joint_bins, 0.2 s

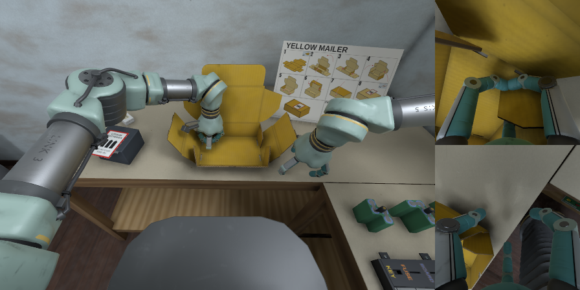R joints 115 51 -125 132 -127 78 64, 426 -245 64, 26 -1 -97, -96 6 -26, 85, tips 0 -50 147, 44 26 147, -44 25 147. L joints 93 7 -110 69 -108 91 91, 564 31 0, -2 5 -100, 53 85 4, 0, tips 0 8 130, 3 -2 131, -10 0 130. Torso joints 283. Base. Head 0 48. Camera 101 -2 516, 67 0 -74, 0 -100 0

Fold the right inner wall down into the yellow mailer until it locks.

123 108 131 131 116 140 148 153 128 128 128 128 128 128 128 128 128 128 128 128 128 128 128 128 20 128 128 128 128 128 128 128 128 128 128 128 128 128 128 128
